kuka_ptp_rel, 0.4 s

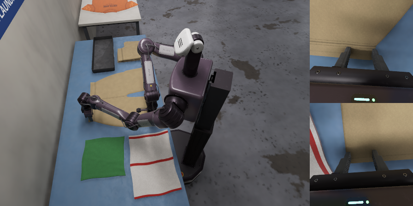R joints 107 -15 -120 115 -53 1 5, 239 68 18, 0 0 -100, 52 -86 0, 50. L joints 44 -2 -7 53 11 -94 26, 666 192 17, 5 3 -100, -52 86 0, 50. Torso joints 702. Base. Camera -13 682 1105, 21 -57 -80, -94 -35 0

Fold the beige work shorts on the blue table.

R: PTP_REL {A1 -0.37, A2 -0.19, A3 -0.41, A4 -0.38, A5 0.21, A6 -0.21, A7 -0.22}
L: PTP_REL {A1 0.16, A2 -0.07, A3 0.13, A4 -0.75, A5 -0.07, A6 0.57, A7 0.00}
